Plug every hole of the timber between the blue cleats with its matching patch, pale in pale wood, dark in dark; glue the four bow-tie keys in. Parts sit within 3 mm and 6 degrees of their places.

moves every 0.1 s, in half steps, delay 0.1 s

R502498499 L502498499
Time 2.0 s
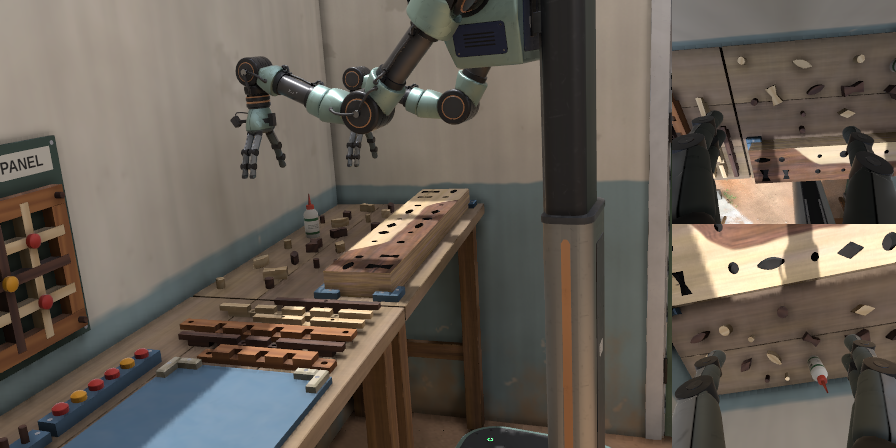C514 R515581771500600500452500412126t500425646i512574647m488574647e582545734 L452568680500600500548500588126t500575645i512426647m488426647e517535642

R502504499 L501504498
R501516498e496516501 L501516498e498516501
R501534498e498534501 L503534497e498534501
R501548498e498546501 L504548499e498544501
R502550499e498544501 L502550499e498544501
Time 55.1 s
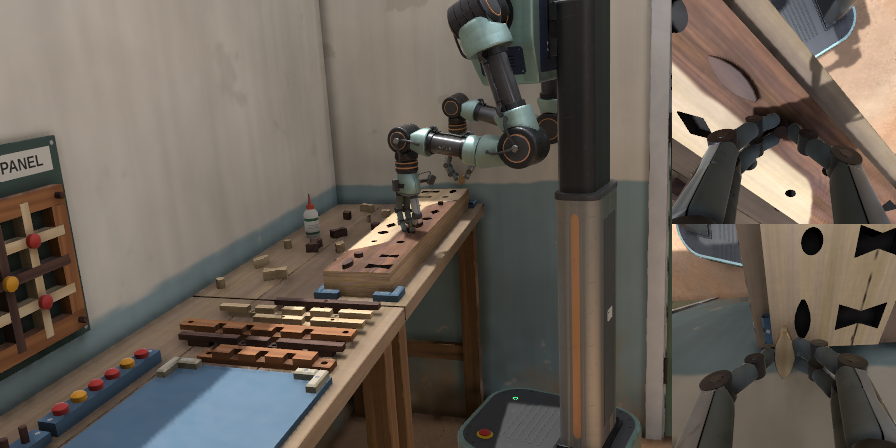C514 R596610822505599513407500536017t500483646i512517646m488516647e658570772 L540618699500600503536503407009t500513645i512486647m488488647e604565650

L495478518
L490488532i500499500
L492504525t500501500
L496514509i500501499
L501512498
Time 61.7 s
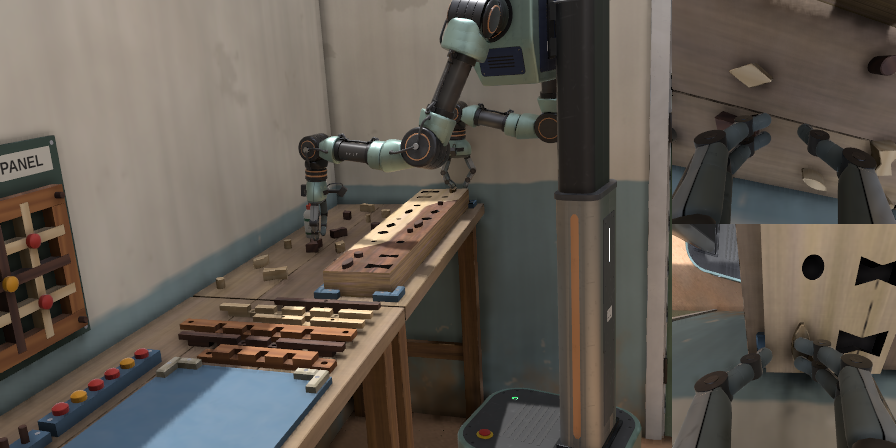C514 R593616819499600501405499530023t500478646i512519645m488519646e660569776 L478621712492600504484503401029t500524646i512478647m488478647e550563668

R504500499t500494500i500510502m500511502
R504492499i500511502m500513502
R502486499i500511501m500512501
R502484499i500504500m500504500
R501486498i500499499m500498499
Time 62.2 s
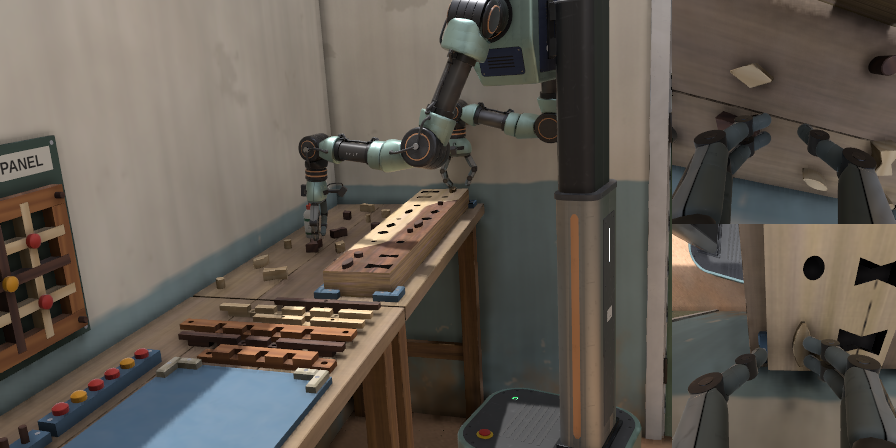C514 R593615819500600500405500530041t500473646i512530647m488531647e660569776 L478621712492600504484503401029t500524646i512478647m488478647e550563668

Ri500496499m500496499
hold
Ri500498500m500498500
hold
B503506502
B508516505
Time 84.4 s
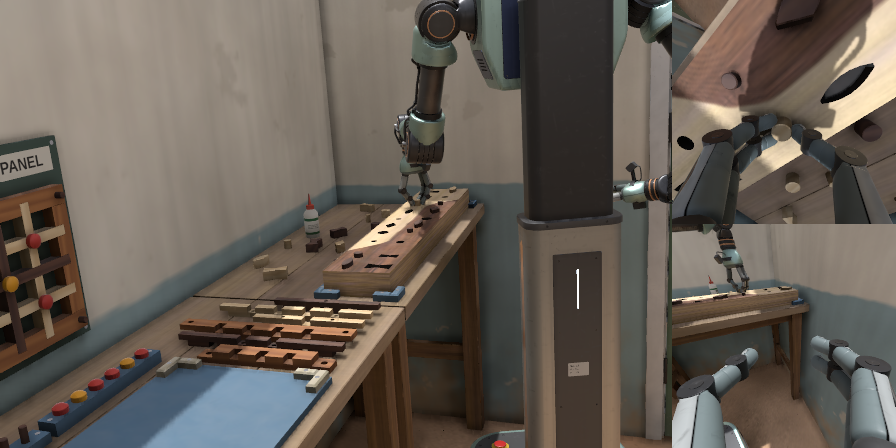C514 R675619735428521566568500574058t500462646i512537647m488537647e712556635 L553619779502600504410504457013t500515645i512484646m488486647e552565697

hold
hold
L498504499t500497499i500503499m500503499
Lt500501500i500500499m500501500
Lt500502500i500498500m500499500
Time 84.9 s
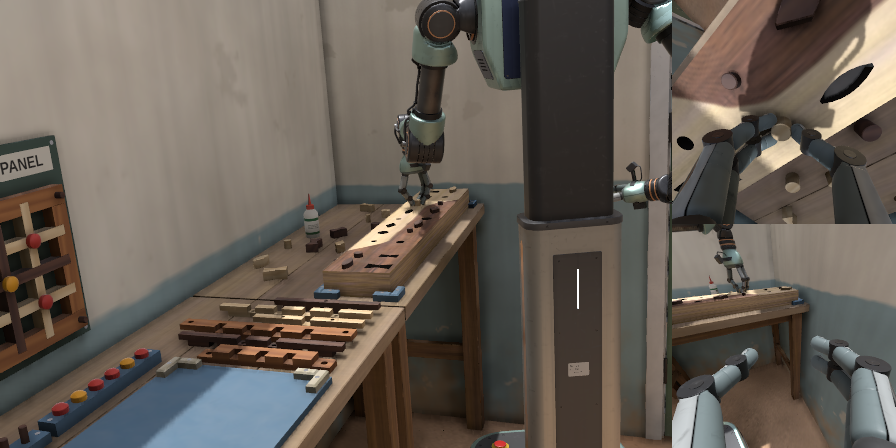C514 R675619735428521566568500574058t500462646i512537647m488537647e712556635 L553619779502600504410504457013t500515645i512484647m488486647e552565697

L498498499t500503500i500497500m500497500
L500484500t500505500i500496500m500496499
L506472500
L521472509t500503500i500499500m500497500
L534486511m500498500
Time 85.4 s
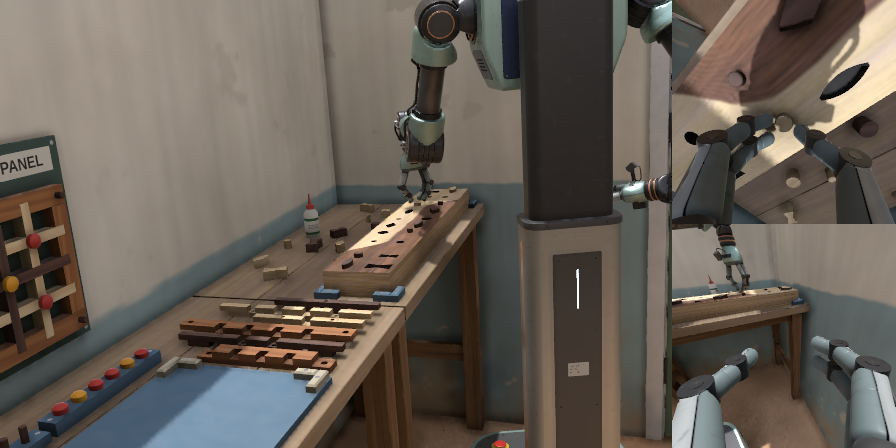C514 R675619735428521566568500574058t500462646i512537647m488537647e712556635 L554615779502600504410504457022t500520645i512479647m488482646e552565697

L527504509i500501500
L511516503
L500514500
hold
Lt500502501
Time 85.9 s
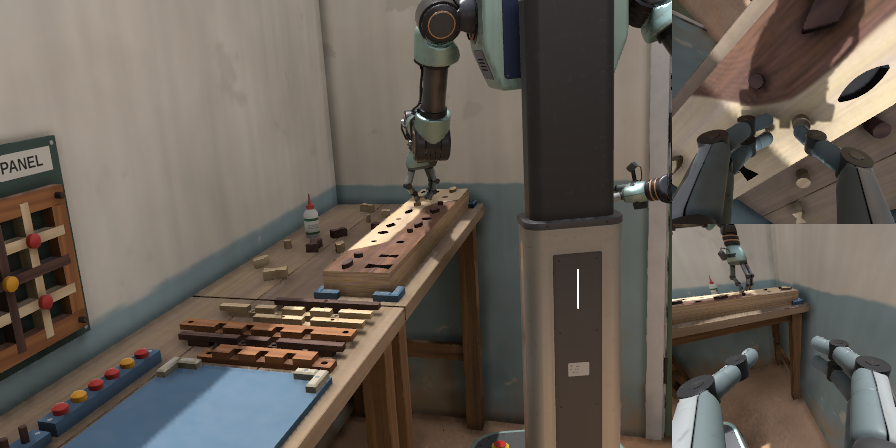C514 R675619735428521566568500574058t500462646i512537647m488537647e712556635 L558616781502600504410504457022t500519644i512480647m488480647e557564699

L499508496
L497506497t500508502i500495500m500495500
L492500494499498498500t500512502i500493500m500493500
L481492491499496498500t500513502
L452486482498490501500t500512502
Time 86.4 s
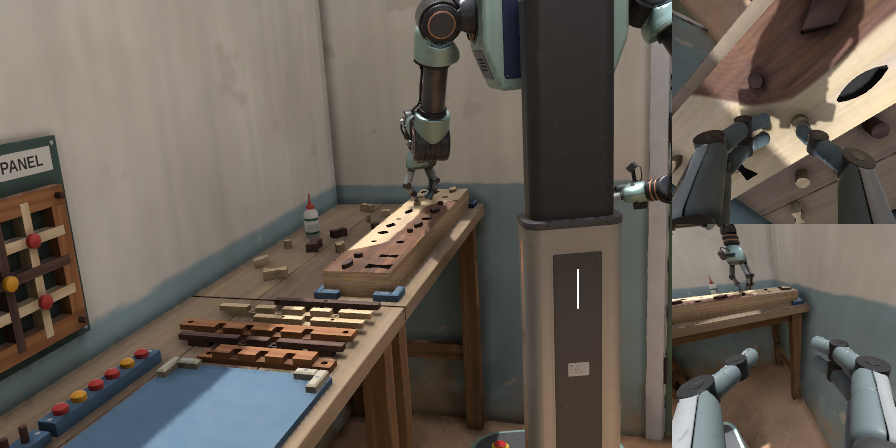C514 R675619735428521566568500574058t500462646i512537647m488537647e712556635 L558616781502600504410504456032t500525645i512476647m488476647e556564699

L420484474498486501500t500504500
L393492467498480501500t500498499
L379506461496478501500t500496499
L380520463496476501500
L393530467496478501500t500498500
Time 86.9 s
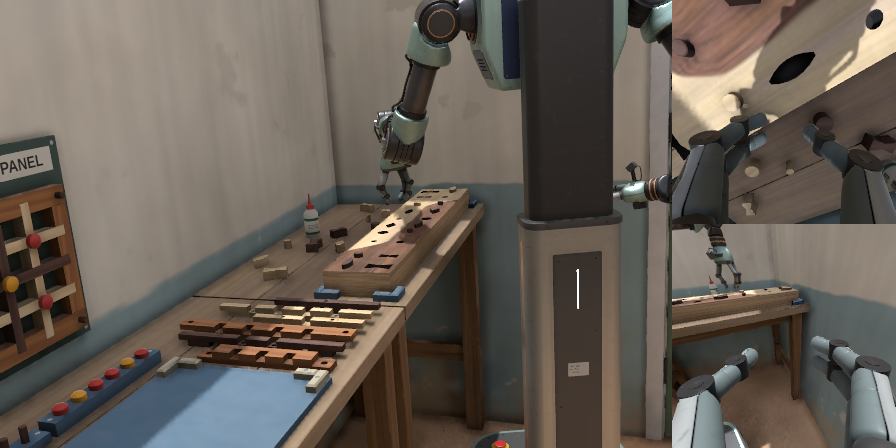C514 R675619735428521566568500574058t500462646i512537647m488537647e712556635 L534615773501600502418501443039t500529646i512473647m488473647e539563694

L423526476498484501500
L452516484498492501500
L477506492
hold
hold
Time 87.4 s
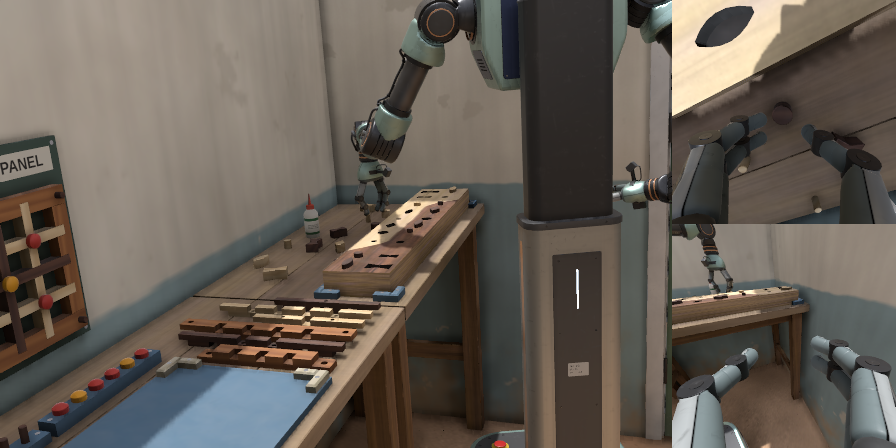C514 R675619735428521566568500574058t500462646i512537647m488537647e712556635 L519620769501600500424500435038t500528646i512473647m488473647e526559690

L501498498
hold
hold
L503498497
hold
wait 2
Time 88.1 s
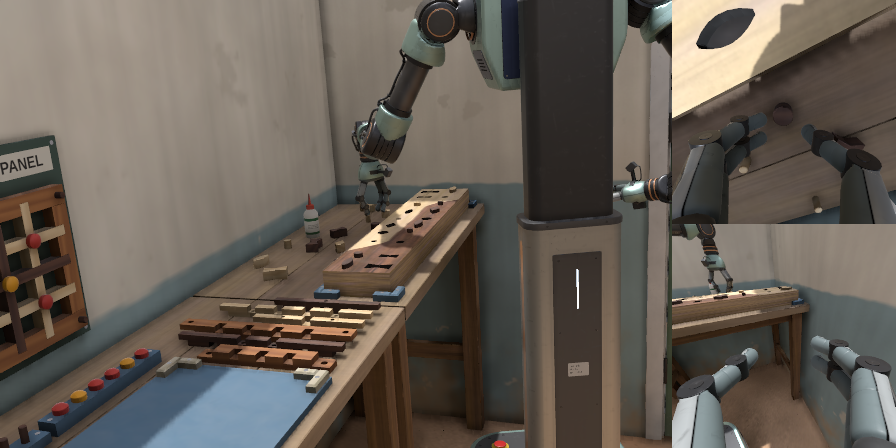C514 R675619735428521566568500574058t500462646i512537647m488537647e712556635 L520620769500600500424500435038t500528646i512473647m488473647e526559690

L501518498500498500500
L501536498
L503546495
L501540498t500496500i500504500m500504500
L501532498t500495500i500505500m500505500
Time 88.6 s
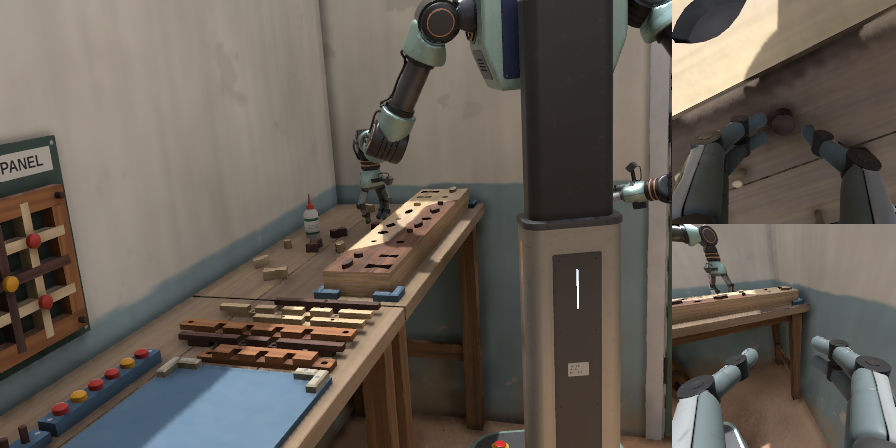C514 R675619735428521566568500574058t500462646i512537647m488537647e712556635 L520628769500600500424500435038t500528646i512473647m488473647e528560691

L500520500502500501500t500495500i500505500m500505500
L501508498t500495500i500505500m500505500
Lt500495500i500505500m500505500
L499498498t500495500i500505500m500505500
L499496498t500499500i500505500m500501500
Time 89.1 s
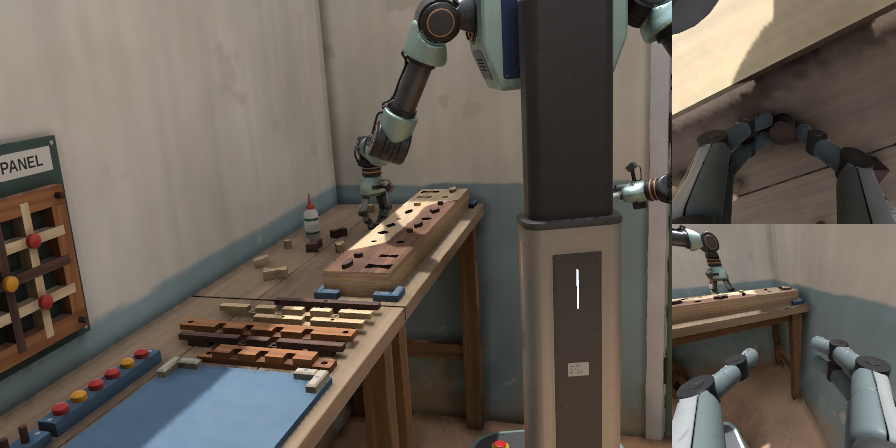C514 R675619735428521566568500574058t500462646i512537647m488537647e712556635 L520631769500600500424500435024t500521646i512480647m488480647e530561691

L503488495t500497499i500502499m500503499
L509474489t500493497i500504498m500505498
L522452475501500498500i500503498
L536432459503500495500i500504499
L552422442505500495500i500505499m500505499
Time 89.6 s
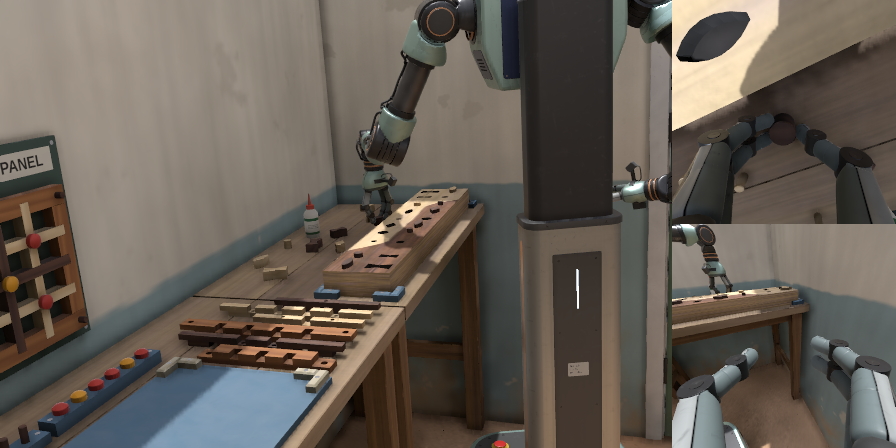C514 R675619735428521566568500574058t500462646i512537647m488537647e712556635 L523625766501600501424501434023t500520645i512481646m488480647e529561687

L562426431504500493500
L572444422506500492500
L577468419506500492500
L579486418506500492500
L576494423506500490500
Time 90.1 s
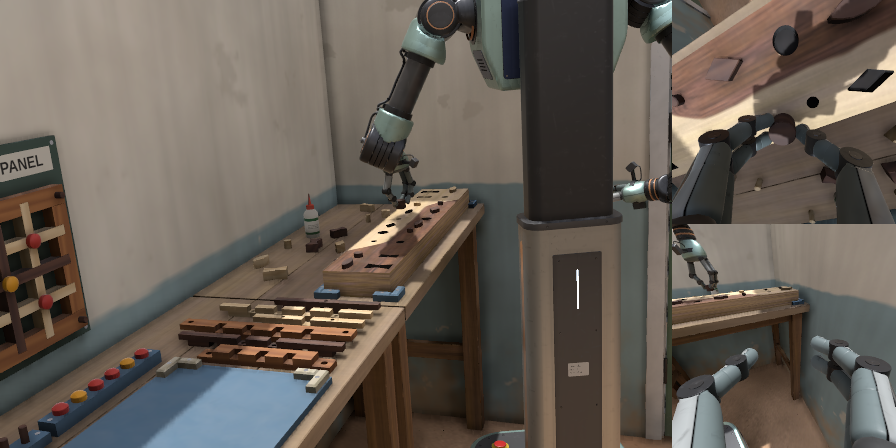C514 R675619735428521566568500574058t500462646i512537647m488537647e712556635 L540611748506600507425509435023t500520645i512481647m488480647e524561668

L558498440
L535500461501500496500
L516500483
hold
hold
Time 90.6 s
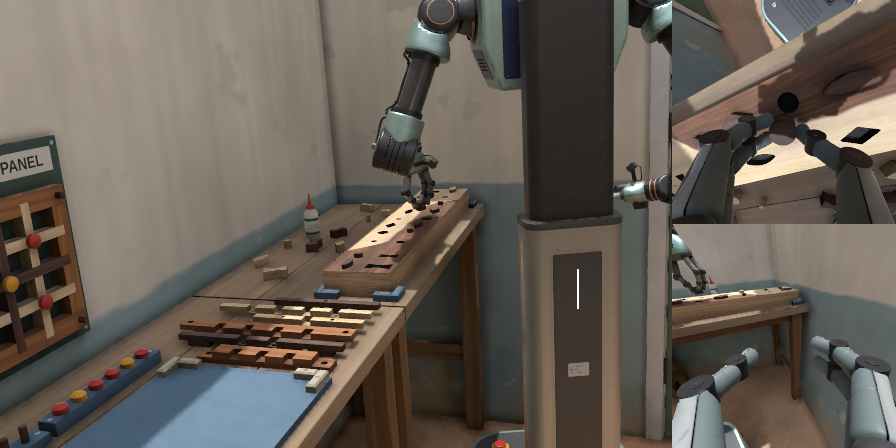C514 R675619735428521566568500574058t500462646i512537647m488537647e712556635 L551610737510599509425514435023t500520645i512481647m488480647e530562654

hold
hold
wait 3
L498500501
hold
hold
